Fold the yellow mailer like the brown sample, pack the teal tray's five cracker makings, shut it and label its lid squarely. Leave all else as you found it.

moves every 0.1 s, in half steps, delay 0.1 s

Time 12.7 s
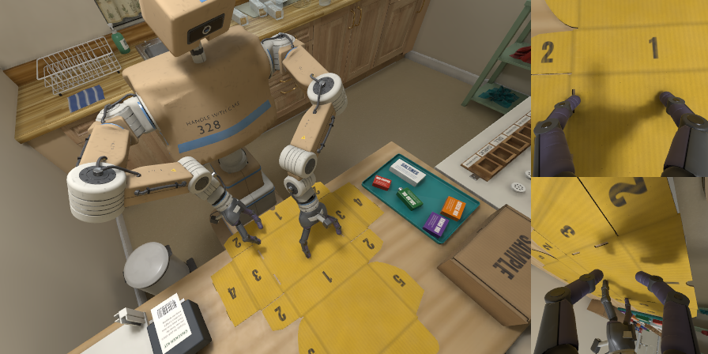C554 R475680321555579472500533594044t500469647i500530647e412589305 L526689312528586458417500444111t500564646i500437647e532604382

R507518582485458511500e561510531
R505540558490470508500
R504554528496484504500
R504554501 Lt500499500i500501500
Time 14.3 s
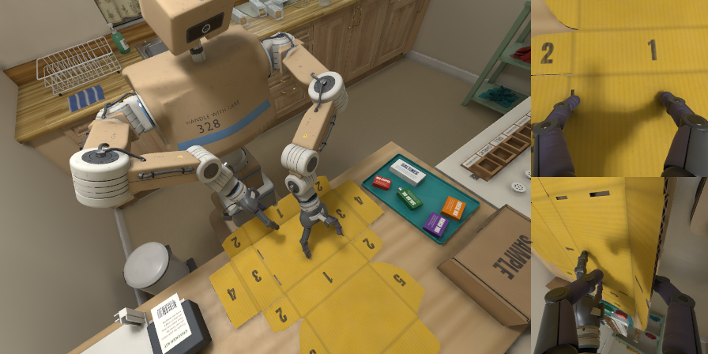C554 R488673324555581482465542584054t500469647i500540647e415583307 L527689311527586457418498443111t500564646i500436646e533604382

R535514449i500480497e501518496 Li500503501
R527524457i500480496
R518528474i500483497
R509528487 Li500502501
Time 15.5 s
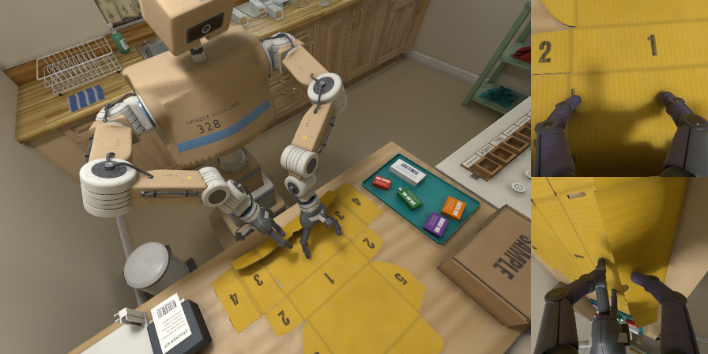C554 R496679312556581483466542584038t500469647i500524645e415590306 L527690311528586457418498443111t500565646i500438647e532604382

Ri500504503 Lt500495500
Ri500505503 Li500501500
R500504497t500496499i500511503 Li500501500
R496486504t500484499i500526502 Lt500495501
R487468515t500477500i500539501 Li500501500
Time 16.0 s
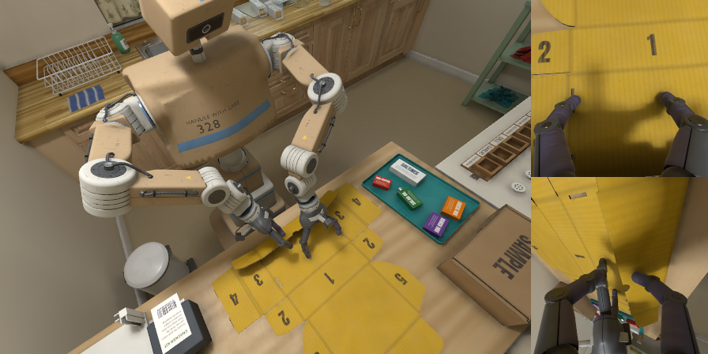C554 R496678311556581482466542584040t500469646i500525645e415590306 L526690311527586457417499444110t500564645i500437647e532604382

R480460531i500537497
R473464543t500490500i500526495
R467474549i500504498 Lt500496502i500501501
R468478544i500491501e500474508 L499504507
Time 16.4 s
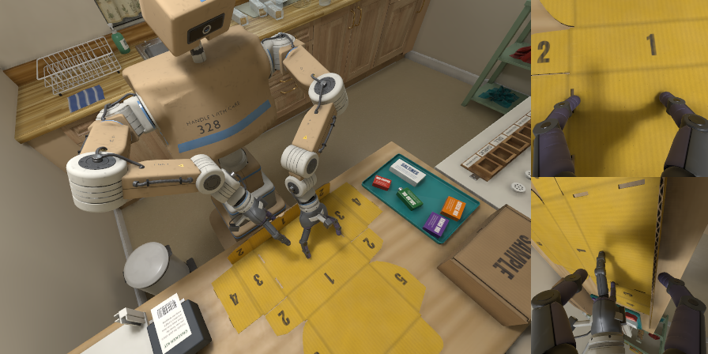C554 R491671318556581481466543584105t500446646i500567645e413583307 L526690311527586457417498444110t500564646i500437646e532604382

R483464525501500501500i500487502e496468510 L502490507
R506452500506498503500e486470506 L506472511t500496501
R534470477519490509500i500495501e483494495 L522458517t500499500
R556496462533482514500 L535458526t500503499i500500499
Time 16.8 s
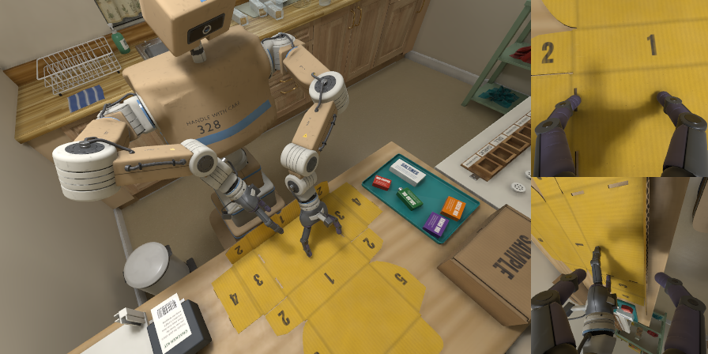C554 R489664322556581483466541585094t500446646i500556646e411577308 L527687312527587458417499444106t500560647i500438647e533602382

R561510458536480514500 L538466526
R551512468530484511500 L531476522t500503499
R527506484517492505500 L516484515i500499500
R505500497506498500500
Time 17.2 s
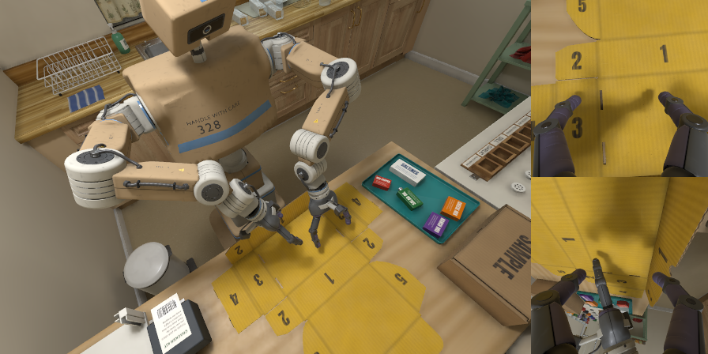C554 R501666314547588511452516586092t500446646i500554647e415583308 L534680317528587458417500444109t500563646i500438646e541597387

L496496504
hold
R500502503500500500500 L501498501499496501500t500493500i500506500
R510528504509492502500 L509494502491480516500t500487500i500512500
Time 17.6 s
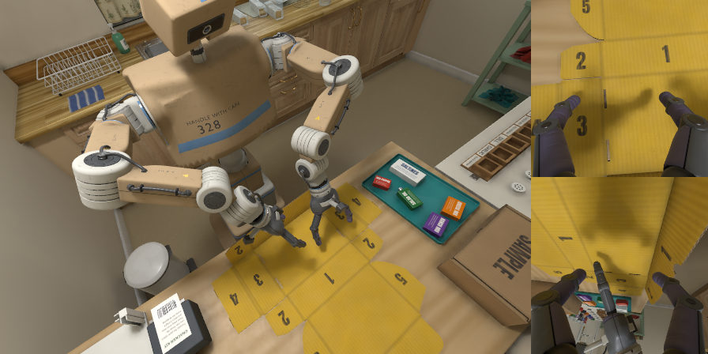C554 R502666313547587513451513586092t500446646i500554647e416585308 L535679317528587459417500444110t500563646i500437647e542596387

R519556503516484506500 L514490502485462532500i500512500
R520572505517484508500 L523488502480448544500t500493500i500512500
R515572508513488504500 L524488503477440549500t500496500i500512500
R503564508507494501500 L523486504474438552500t500497500i500512500e552522544
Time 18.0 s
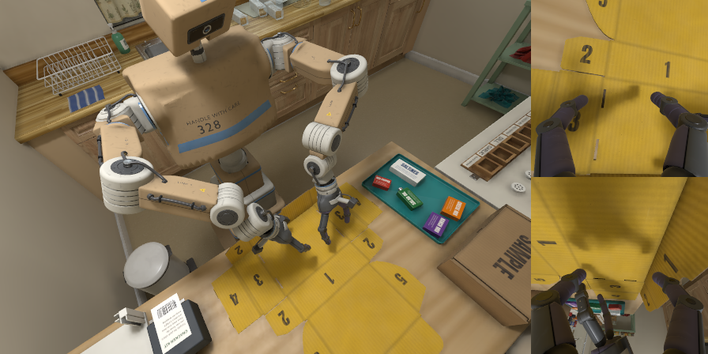C554 R505679314541587527442502581092t500446646i500554647e425597310 L538678317519587455442473423083t500551646i500451647e551599394

R495550509 L523484504473436554500t500495500i500511500e551522548
R488528513 L523484502474436552500t500492500i500505500e544532547
R485506516 L523488502477438552500t500491500i500504500e536534543
R485498519 L524488503480438558500t500492500
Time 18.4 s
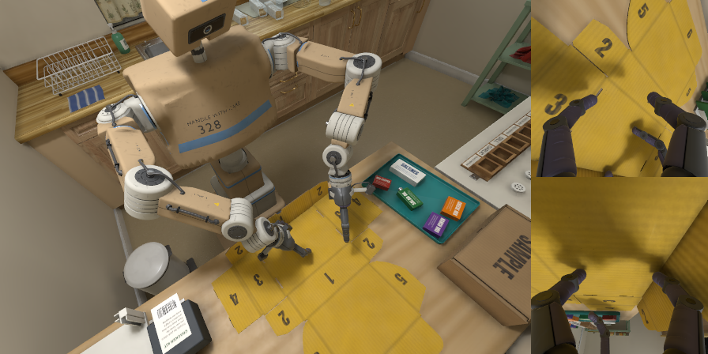C554 R505688316540586530441500580092t500446646i500554647e426602310 L543675317510584447492447415067t500545646i500462647e559603402

R486498522 L524488503486440563500t500499500i500507500
R486498525500502500500 L524482500491444564500t500493499i500516497
R485498529 L523486502492444566500t500497500i500504500
R482498532500502500500i500503500 L523486502492446566500t500498500i500495500
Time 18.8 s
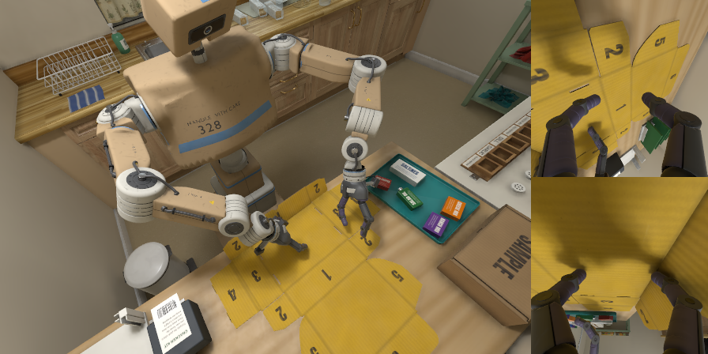C554 R502688320541586529441500581090t500446646i500552647e423601308 L548673317498580440553450432054t500539646i500469646e565610411

R481498536i500503499 L523486502491446567500
R479498538500502500500e493492496 L521488503492446566500
R479498538500504500500i500504499 L521486503494446567500
R479498538 L523486502499450569500
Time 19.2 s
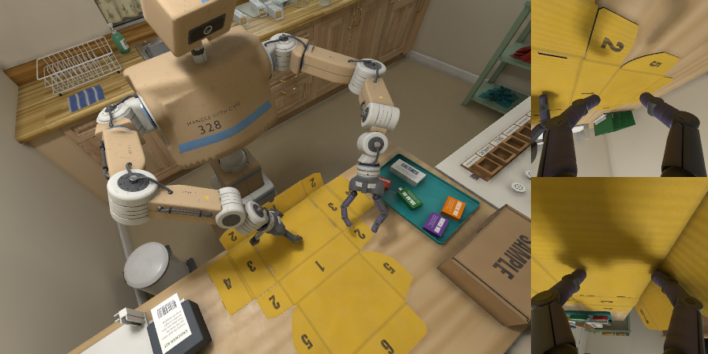C554 R499688328541586528443500582091t500446646i500553646e419599307 L554670317485571431595490470055t500536646i500464646e569618421

R478500539500502500500 L526486501507454573500
R479498535500502500500 L524486500511458574500
R481498534501502501500 L523486499511458574500
R487498523i500503500 L521484500510458576500
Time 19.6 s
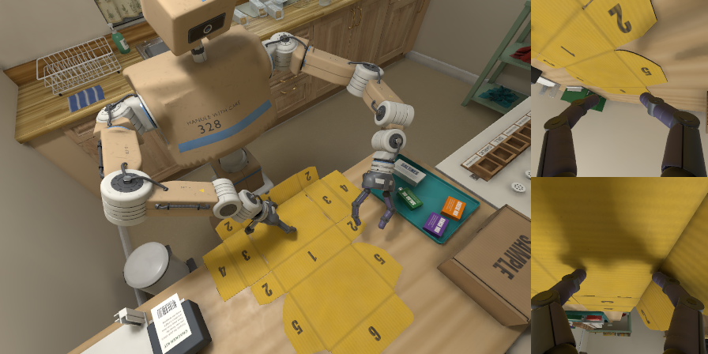C554 R495688335542587527444501583092t500446646i500554646e418599306 L559668317475564428593538501056t500536646i500464646e568621422

L523486502510460573500
L520488502509466562500
L513490501507474549500
Ri500501500 L504490501503484527500
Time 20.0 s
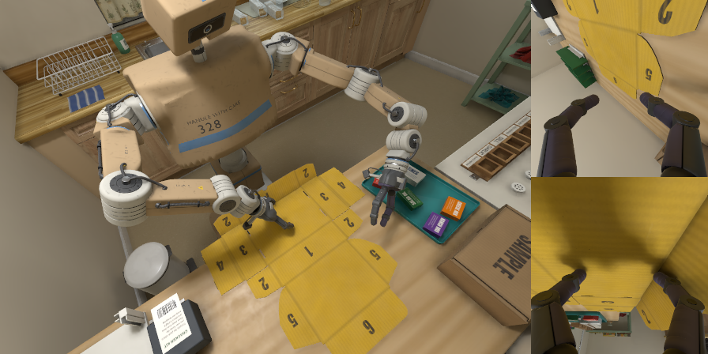C554 R494688338541587528445500583093t500446646i500556646e418599306 L565665316464552422552580530056t500536646i500464646e567625421

L499494501500494508500
Ri500500501
hold
Ri500499500
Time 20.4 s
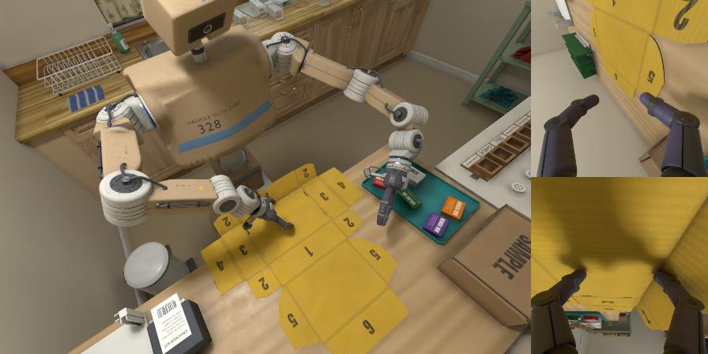C554 R494688338541587528445500583092t500446646i500555647e418599306 L566664316464550421543584533056t500536646i500464646e567625422

hold
R497498500
R496498499 L493496502
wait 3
R500500494 L496508502
